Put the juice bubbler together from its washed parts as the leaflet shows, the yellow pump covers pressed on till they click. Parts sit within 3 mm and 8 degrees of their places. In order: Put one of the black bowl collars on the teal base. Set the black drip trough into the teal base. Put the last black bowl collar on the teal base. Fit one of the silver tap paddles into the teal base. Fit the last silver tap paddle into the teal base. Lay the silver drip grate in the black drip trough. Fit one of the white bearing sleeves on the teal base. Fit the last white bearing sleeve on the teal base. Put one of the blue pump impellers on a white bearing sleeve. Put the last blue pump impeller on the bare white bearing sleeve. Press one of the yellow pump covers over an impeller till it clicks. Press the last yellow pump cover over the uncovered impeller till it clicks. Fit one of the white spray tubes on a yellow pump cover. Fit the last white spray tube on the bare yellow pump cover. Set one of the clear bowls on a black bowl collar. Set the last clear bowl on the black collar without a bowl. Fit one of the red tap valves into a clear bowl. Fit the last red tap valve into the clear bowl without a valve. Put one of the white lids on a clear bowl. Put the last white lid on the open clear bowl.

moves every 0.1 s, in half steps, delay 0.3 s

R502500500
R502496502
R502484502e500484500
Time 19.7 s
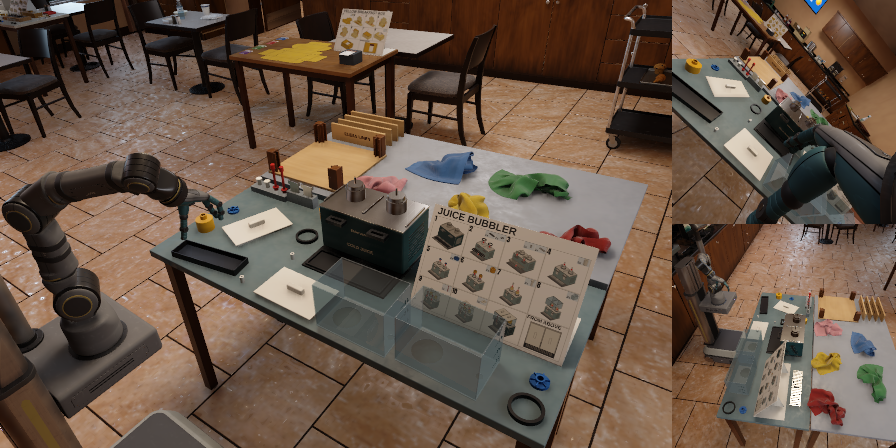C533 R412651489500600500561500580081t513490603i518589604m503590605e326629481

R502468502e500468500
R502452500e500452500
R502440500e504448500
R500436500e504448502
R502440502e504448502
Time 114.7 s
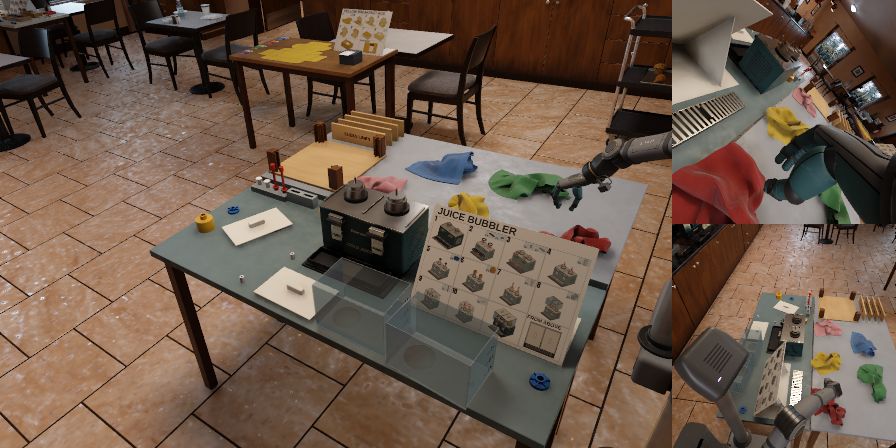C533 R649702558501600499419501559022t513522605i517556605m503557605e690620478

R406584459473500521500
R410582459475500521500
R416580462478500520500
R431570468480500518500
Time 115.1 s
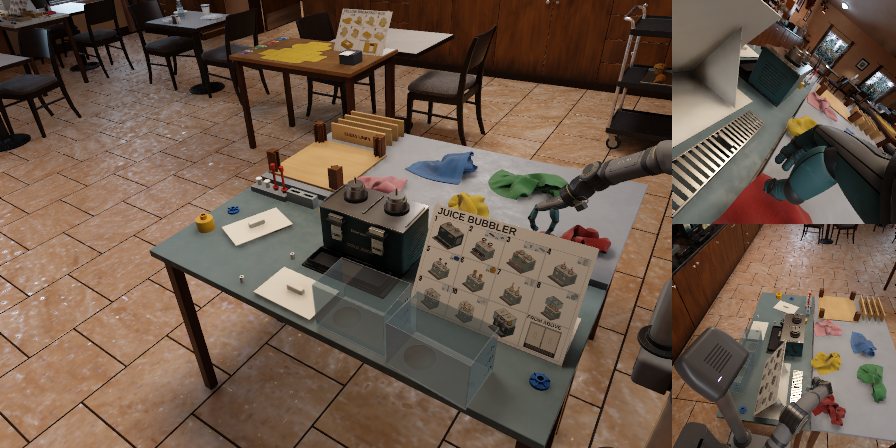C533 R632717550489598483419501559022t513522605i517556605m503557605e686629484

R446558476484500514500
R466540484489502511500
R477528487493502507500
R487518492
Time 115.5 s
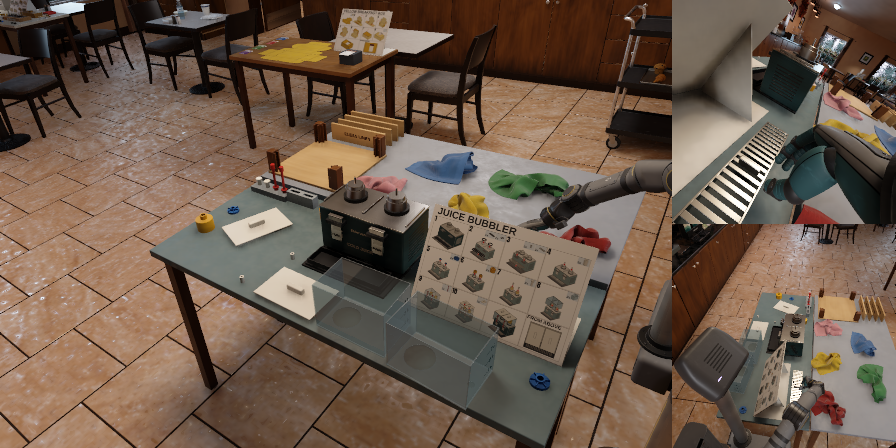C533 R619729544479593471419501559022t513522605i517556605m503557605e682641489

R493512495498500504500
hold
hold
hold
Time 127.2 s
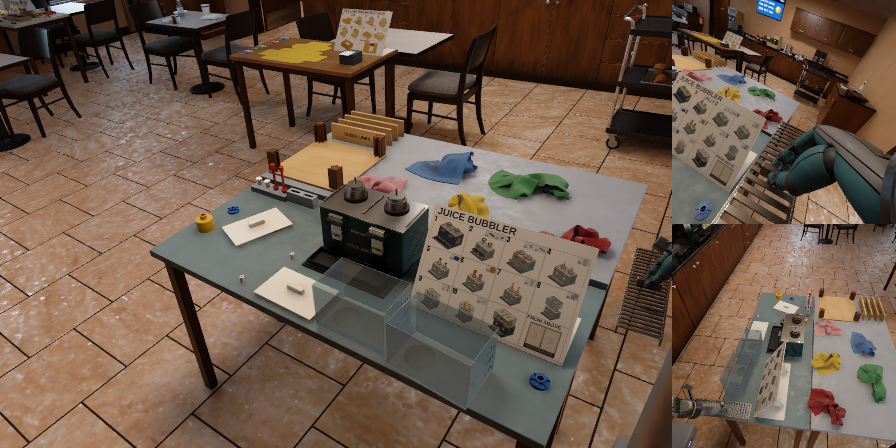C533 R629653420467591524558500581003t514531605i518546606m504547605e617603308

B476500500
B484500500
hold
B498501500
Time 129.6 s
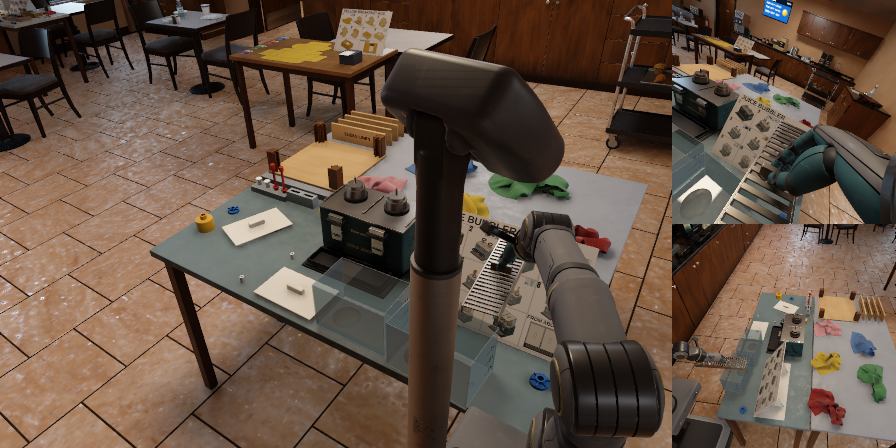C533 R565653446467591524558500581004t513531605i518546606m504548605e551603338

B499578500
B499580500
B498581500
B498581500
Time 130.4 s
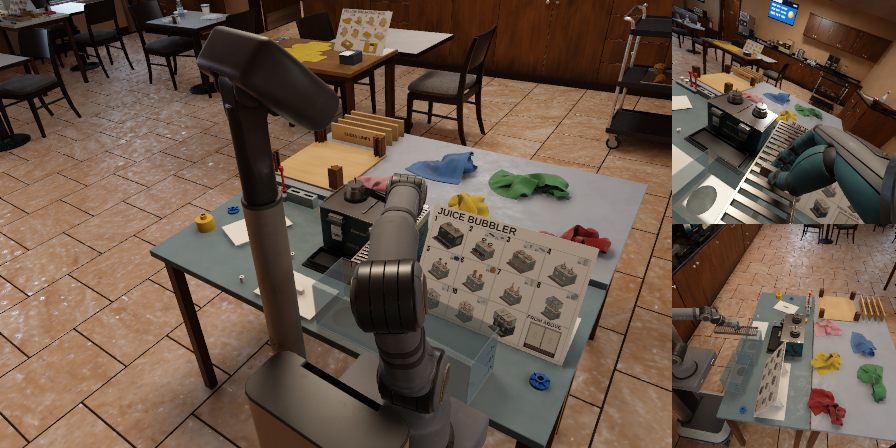C533 R515653483467591524558500581004t513531605i518546606m504548605e501603375

B499581500
B499581500
Rt504514496i499489496m500495498 B499580500
B499578500
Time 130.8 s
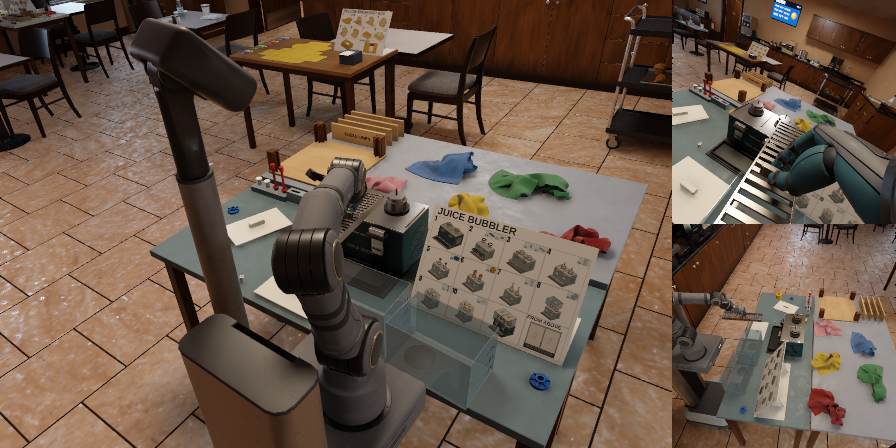C533 R489653503467591524558500581004t513531605i518546606m504548605e474603395

B499575500
B499574500
B498572500
B498569500
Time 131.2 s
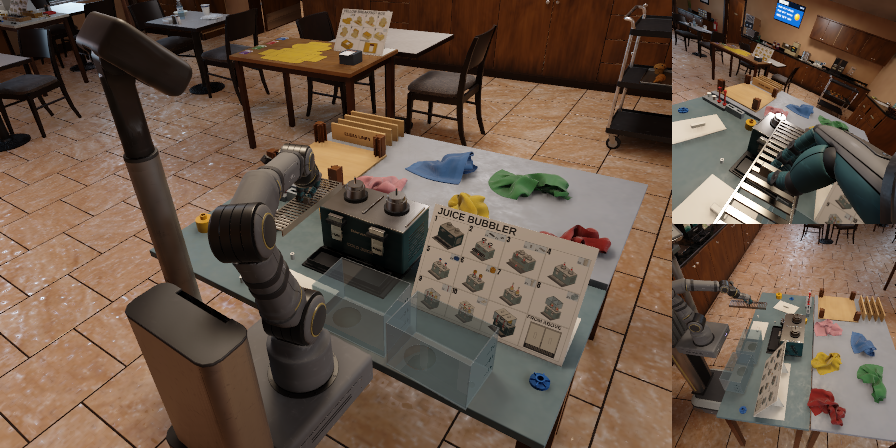C533 R464653523467592524558500581003t514530605i519546606m504547605e449603414

B499566500
B500563500
B499561500
B499557500
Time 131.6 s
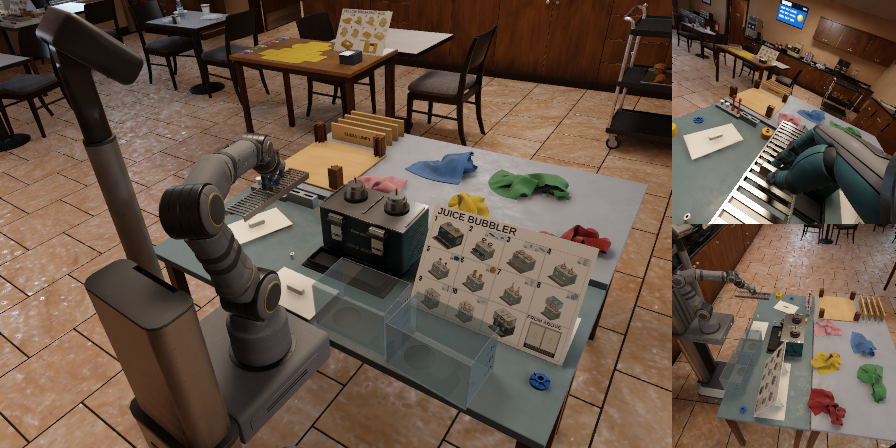C533 R440653539467592524558500581003t514530605i519546606m504547605e427603431

B499553500
B500549500
B499546500
B499542500
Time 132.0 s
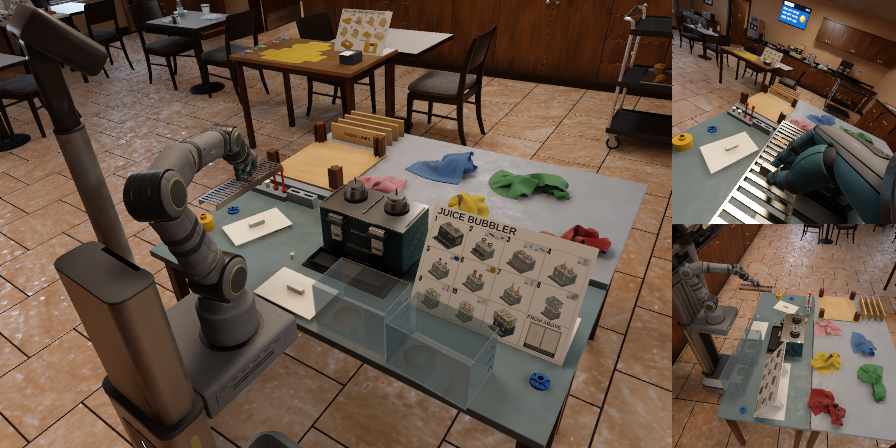C533 R421653554467592524558500581003t514530605i519546606m504547605e408603445

Rt502514494i498489495m500497498 B499537500
B500532500
B500528500
B500524500
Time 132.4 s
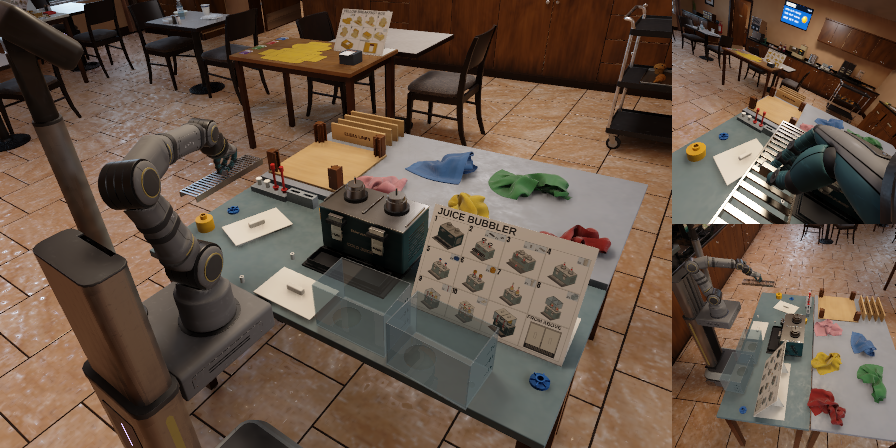C533 R407653565467592524558500581003t514530605i519546606m504547605e394603455

B499519500
B499514500
B500509500
hold
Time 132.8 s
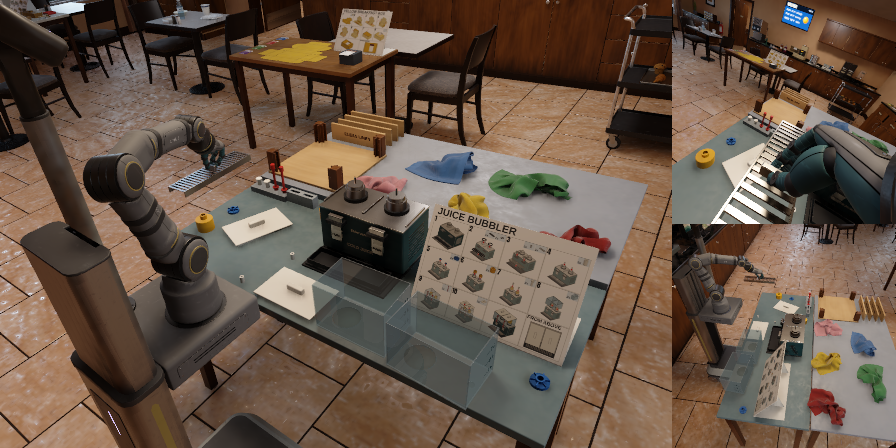C533 R398653571467592523558500581003t514530605i518545606m504547605e387603461

hold
hold
hold
hold
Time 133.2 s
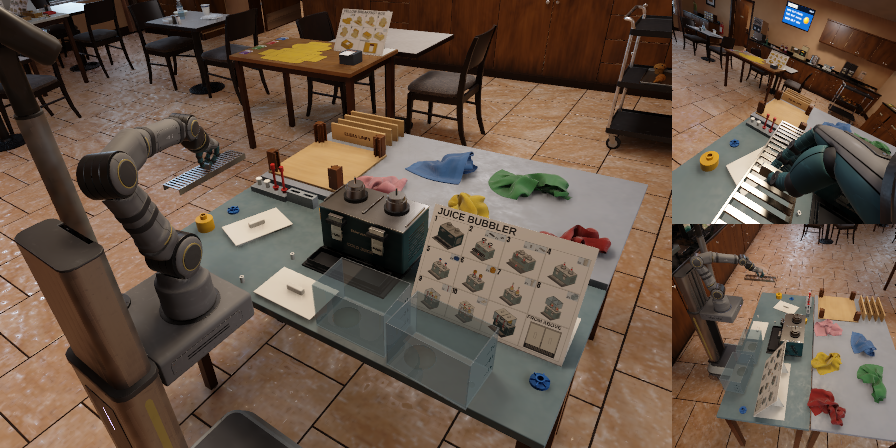C533 R396653573467592524558500581003t514530605i518545606m504547605e385603462

hold
R511506495496504502500
R519514490490508503500
R534528484481514506500
R547538477475518509500
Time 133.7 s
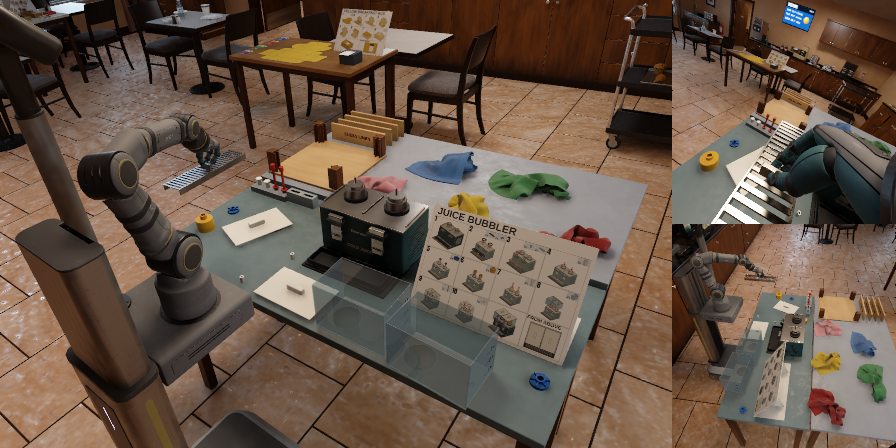C533 R396653573467592523558500581003t514530605i518545606m504547605e385603463

R558550472470522513500
R564556467466526516500
R569560464466528518500
R573562462468530518500
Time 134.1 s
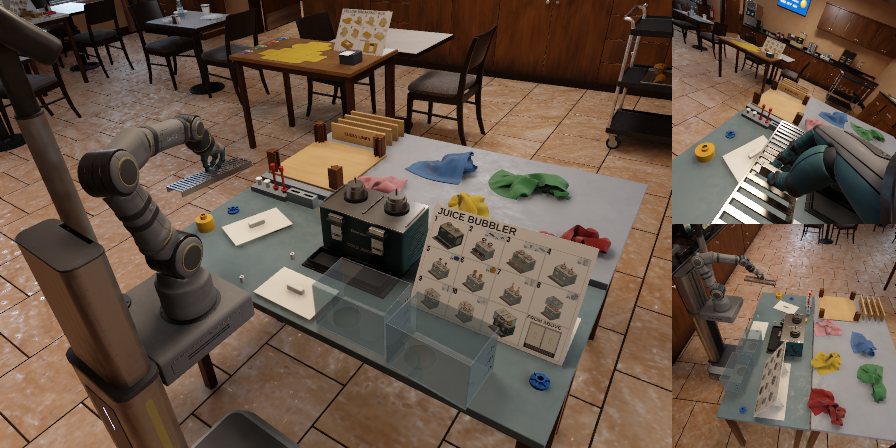C533 R402658570465592516564511576003t514530605i518545606m504547605e385602466

R575564460472532519500
R577566459474532519500
R583570459476534519500
R587572460480538518500
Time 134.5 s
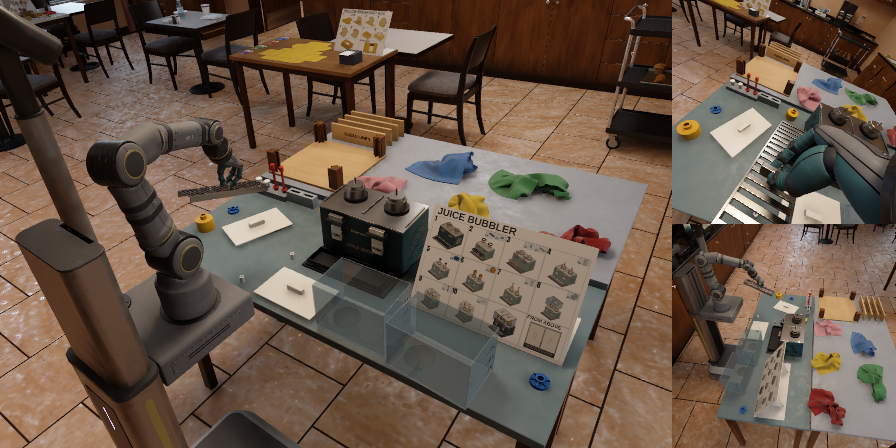C533 R413668564457590505573531560003t514530605i518546606m504547605e388600473

R593576462484542516500
R596578467488544513500
R600576473493544507500
R601574479498546502500
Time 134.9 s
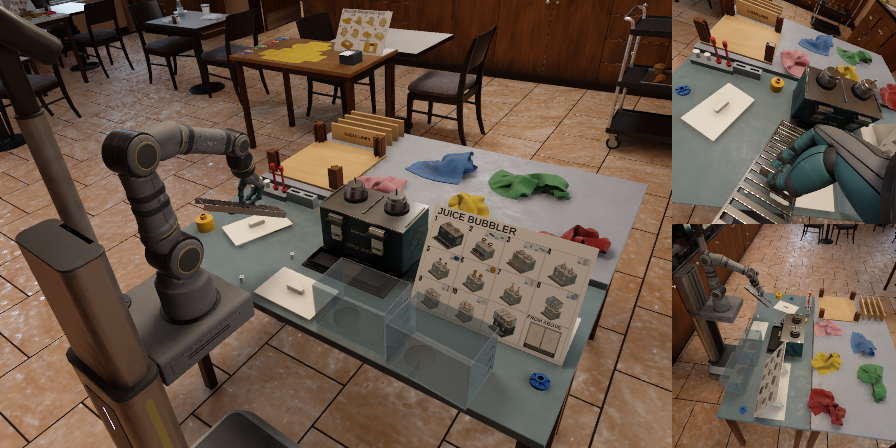C533 R426680557448585503579547539003t514530605i518546606m504547605e394599482

R600570485501546494500
R597566493503546490500
R593560499504544484500
R586556504504544480500
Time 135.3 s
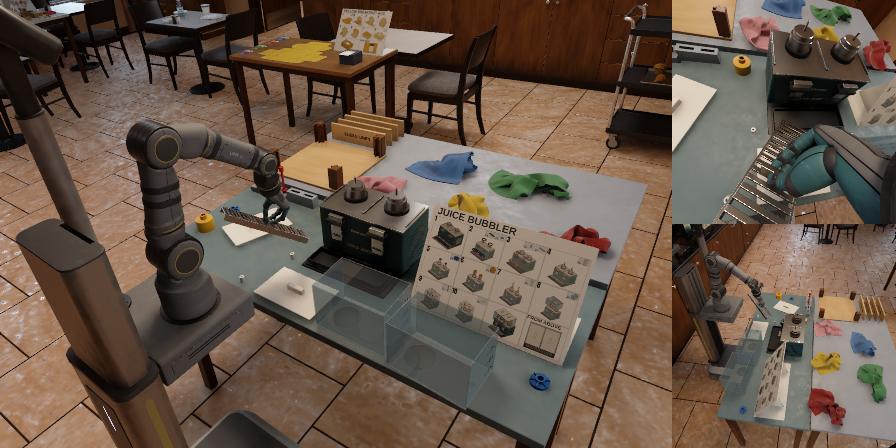C533 R443693553446583514584552515003t514530605i518546606m504547605e404600491

R580552507505542474500
R575548509503540472500
R572546508503538470500
R569544510501538470500
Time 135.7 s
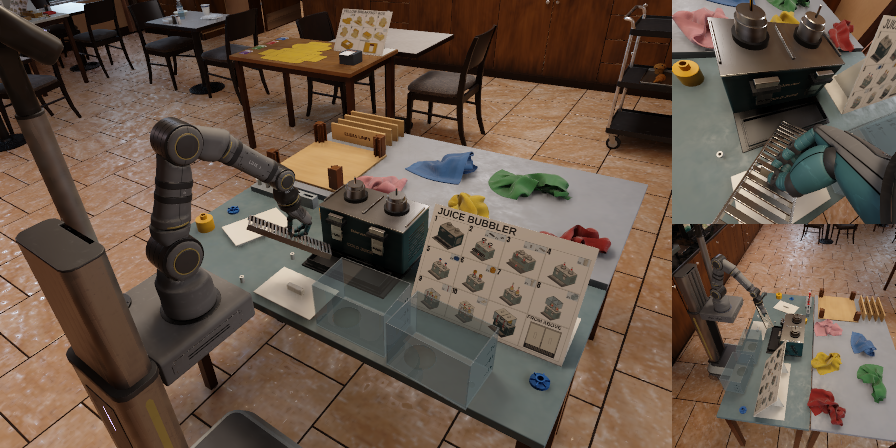C533 R459704553458586528589545493003t514530605i518546606m504547605e411603498

R567542510500536468500
R565542512500536468500
R563538511498536466500
R561538511496534465500
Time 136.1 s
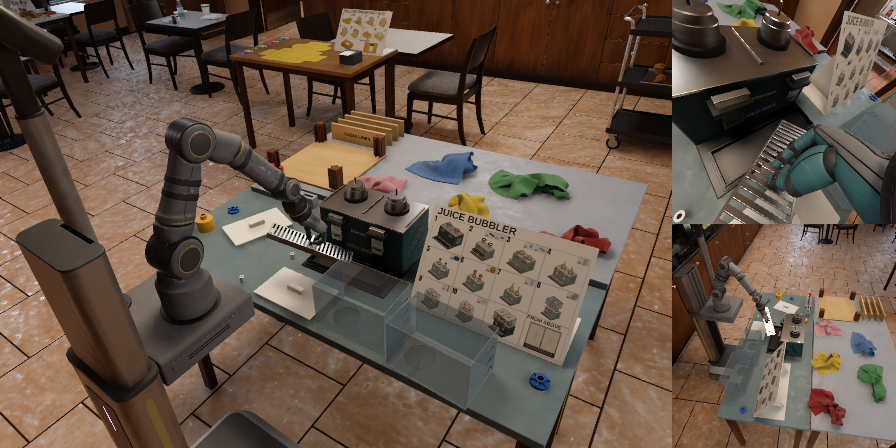C533 R472713554480591536591531473003t514530605i518546606m504547605e413608510

R559534513494532465500
R555532512494530467500
R545526513495526473500
R535522510497520477500
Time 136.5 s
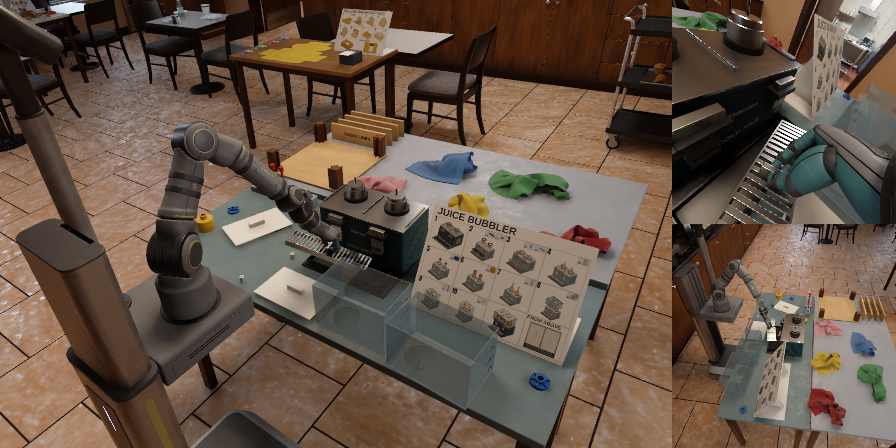C533 R483720555504593536588514454003t514530605i518546606m504547605e407619528

R521520508498514486500
R514520504499508490500
R506518503
R504512500500502498500
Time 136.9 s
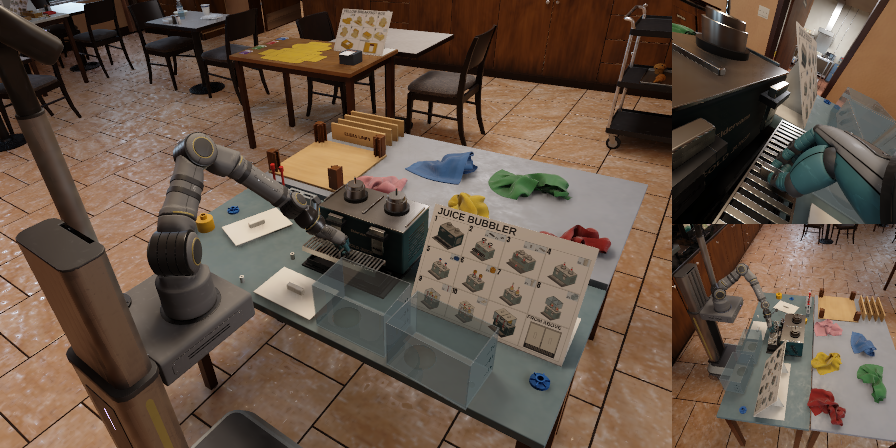C533 R492726557524592530580498440003t514530605i518546606m504547605e402632539

R502506500
R502502498
hold
hold
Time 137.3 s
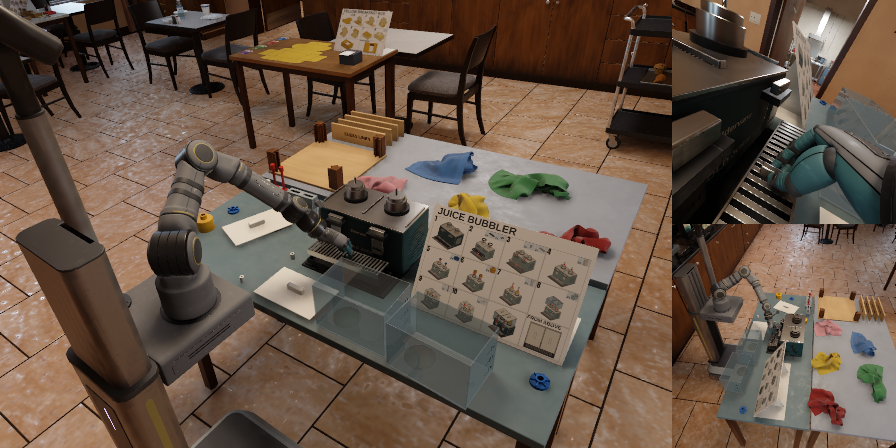C533 R493728557527592530579497439003t514530605i518546606m504547605e401636541

hold
hold
hold
hold
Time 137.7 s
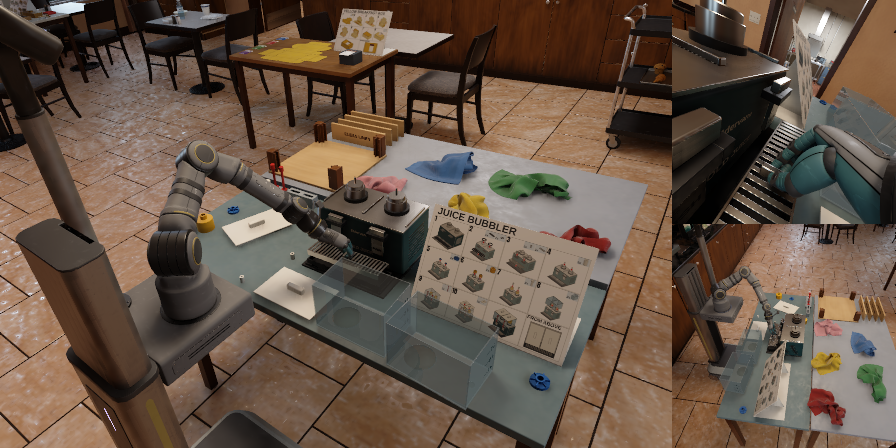C533 R493728557527592530579497439003t514530605i518546606m504547605e401636541

hold
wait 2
R498498498
hold
hold
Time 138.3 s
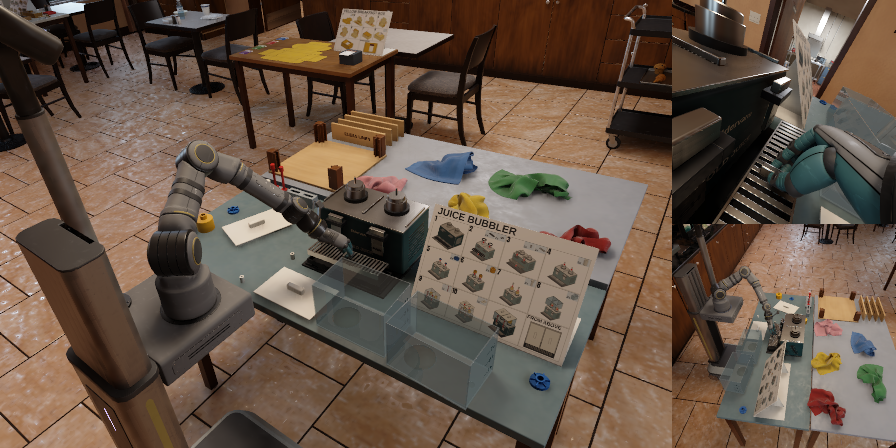C533 R493728557527592530579497439003t514530605i518546606m504547605e401636541

hold
hold
R502500500498500504500
R502502500493500507500
R504502502490502513500
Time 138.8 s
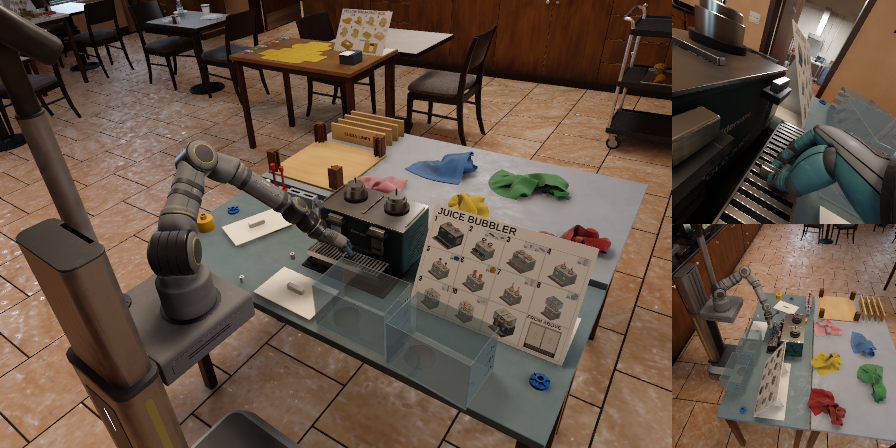C533 R492728557527592530579497439003t514530605i518546606m504547605e401636541

R505502505486502516500
R505500505486502518500
R505500505486500518500
R504502504490500515500
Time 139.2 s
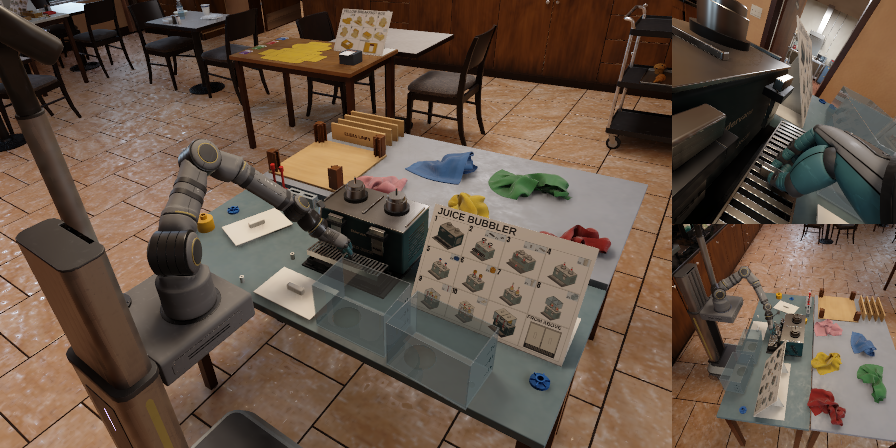C533 R493729557522594525579498438003t514530605i518546606m504547605e406634539

R504504502493500511500
R502508500
R502510500
R504510498500500502500t502514496m500497499
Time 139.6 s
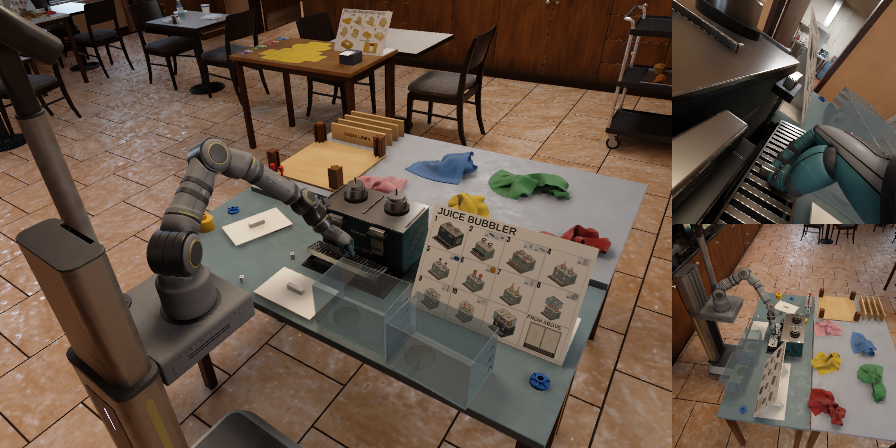C533 R493730558513598518578501438003t514530605i518546606m504547605e412633537

R508506501
R510502501500500500500
R508500501502500496500
R504502498505500493500
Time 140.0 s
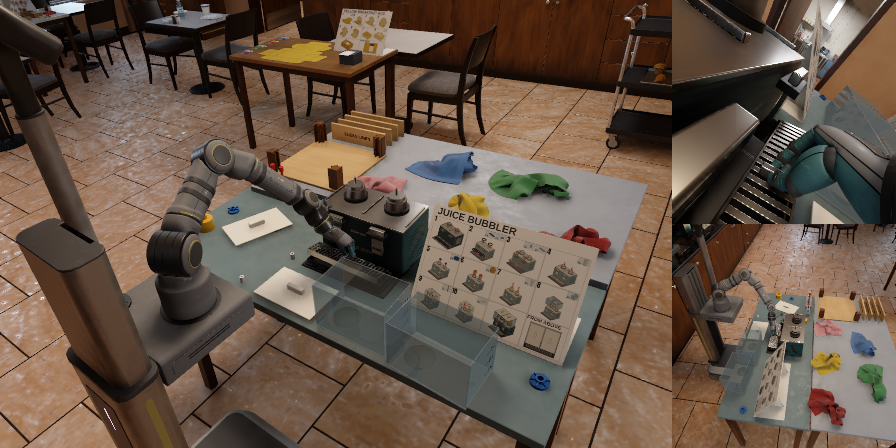C533 R494731558511598517578502438004t513530605i518545606m504547605e413634537

R498506496509500491500
R495510493509500489500
R493512493509500489500
R493512495507500491500
